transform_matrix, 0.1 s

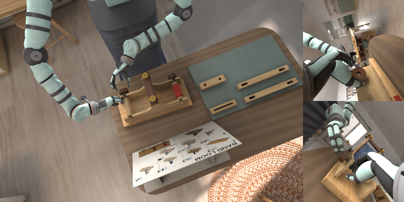R 456 -165 71, -2 52 -85, -3 85 52, 14, tips 13 26 105, 17 53 105, 4 52 106. L 384 -126 80, 87 -8 -49, -2 98 -19, 54, tips 13 -6 105, 17 -72 106, 4 -72 106. Base. Camera 851 -3 1117, -32 -1 -95, 29 95 -10
right matrix: -0.999 -0.028 -0.020 0.456 -0.035 0.855 0.518 -0.165 0.002 0.519 -0.855 0.071; gripper: 0.014; thumb: 0.013 0.026 0.105; index: 0.017 0.053 0.105; middle: 0.004 0.052 0.106
left matrix: -0.497 -0.020 0.867 0.384 -0.174 0.982 -0.078 -0.126 -0.850 -0.190 -0.492 0.080; gripper: 0.054; thumb: 0.013 -0.006 0.105; index: 0.017 -0.072 0.106; middle: 0.004 -0.072 0.106
base: 0.000 0.000 0.000

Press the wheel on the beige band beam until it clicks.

right matrix: -0.999 -0.029 -0.019 0.456 -0.035 0.855 0.517 -0.165 0.002 0.517 -0.856 0.071; index: 0.018 0.052 0.105; middle: 0.004 0.052 0.105
left matrix: -0.487 0.000 0.874 0.384 -0.161 0.983 -0.090 -0.126 -0.859 -0.184 -0.478 0.080; gripper: 0.035; thumb: 0.013 -0.017 0.105; index: 0.017 -0.062 0.106; middle: 0.004 -0.060 0.106
